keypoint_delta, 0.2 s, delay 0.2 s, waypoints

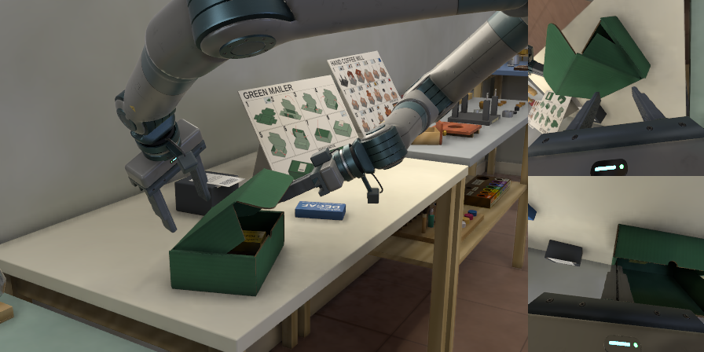R 3 400 1229, -86 47 20, -22 1 -98, 2. L -144 362 1075, 13 82 56, -67 49 -56, 74. Base. Camera 1278, 0 27 96, 100 2 0

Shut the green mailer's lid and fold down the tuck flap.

R499499501501502495503502504 L503534514470519478523482522 B500500500
